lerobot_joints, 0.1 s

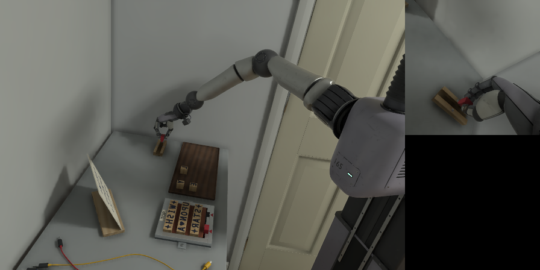R joints 127 70 -1 70 -43 -6 -7, 451 -585 866, 5 -3 -100, 89 -45 6, 9, tips 12 27 104, 20 48 105, 6 49 105, -8 34 49. Torso joints 821. Base. Camera 681 500 1495, -30 -82 -48, -95 27 14
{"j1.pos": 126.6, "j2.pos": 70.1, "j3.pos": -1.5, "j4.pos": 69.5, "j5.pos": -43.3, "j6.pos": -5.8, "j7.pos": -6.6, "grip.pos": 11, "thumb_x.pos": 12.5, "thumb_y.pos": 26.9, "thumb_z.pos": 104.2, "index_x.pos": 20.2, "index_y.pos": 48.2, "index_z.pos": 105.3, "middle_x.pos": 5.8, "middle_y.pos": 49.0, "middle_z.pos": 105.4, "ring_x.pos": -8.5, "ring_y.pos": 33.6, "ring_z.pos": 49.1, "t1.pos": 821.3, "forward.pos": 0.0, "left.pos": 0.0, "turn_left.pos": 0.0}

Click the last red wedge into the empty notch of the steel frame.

{"j1.pos": 135.5, "j2.pos": 57.9, "j3.pos": -20.3, "j4.pos": 85.1, "j5.pos": -38.2, "j6.pos": 6.3, "j7.pos": 0.7, "grip.pos": 0, "thumb_x.pos": 13.3, "thumb_y.pos": 36.7, "thumb_z.pos": 101.8, "index_x.pos": 19.2, "index_y.pos": 43.6, "index_z.pos": 104.1, "middle_x.pos": 5.4, "middle_y.pos": 44.3, "middle_z.pos": 103.5, "ring_x.pos": -8.5, "ring_y.pos": 34.1, "ring_z.pos": 48.2, "t1.pos": 821.3, "forward.pos": 0.0, "left.pos": 0.0, "turn_left.pos": 0.0}
